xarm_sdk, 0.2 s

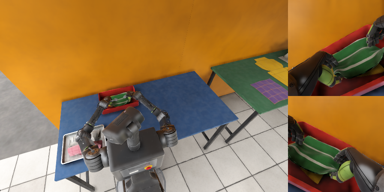R 651 -74 851, 15 27 -95, 99 2 16, 36, tips 15 21 125, 21 72 126, 4 73 125, -13 73 122, -28 75 109. L 645 93 853, 17 -20 -96, -99 -1 -17, 36, tips 15 -21 124, 21 -72 125, 4 -72 126, -12 -72 121, -28 -75 109. Base. Camera -272 26 1909, 64 -19 -74, -30 -95 -2
right.set_servo_cartesian([651.2, -74.1, 851.1, 170.6, -15.2, 93.6])
right.set_gripper_position(321)
right.move_thumb(15.1, 21.1, 124.5)
right.move_index(21.0, 72.2, 125.6)
right.move_middle(4.0, 72.5, 125.4)
right.move_ring(-12.8, 72.8, 121.6)
right.move_little(-27.6, 75.1, 109.4)
left.set_servo_cartesian([645.0, 92.9, 852.7, -170.1, -11.7, -91.4])
left.set_gripper_position(319)
left.move_thumb(15.1, -21.1, 124.2)
left.move_index(20.9, -72.2, 125.1)
left.move_middle(4.2, -72.1, 125.7)
left.move_ring(-12.4, -72.5, 121.3)
left.move_little(-27.8, -74.7, 108.8)
base.move(0.0, 0.0, 0.0)

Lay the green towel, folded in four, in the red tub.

right.set_servo_cartesian([649.3, -74.2, 851.8, 170.6, -15.2, 93.6])
right.move_thumb(14.9, 20.8, 124.6)
right.move_index(21.0, 72.8, 125.6)
right.move_middle(4.3, 73.0, 125.2)
right.move_ring(-12.5, 72.8, 122.1)
right.move_little(-28.0, 74.6, 109.0)
left.set_servo_cartesian([643.0, 92.9, 853.4, -170.1, -11.7, -91.4])
left.move_thumb(15.0, -21.3, 124.0)
left.move_index(21.0, -72.7, 125.0)
left.move_middle(4.1, -72.1, 125.8)
left.move_ring(-13.2, -72.4, 121.9)
left.move_little(-27.7, -74.7, 108.7)
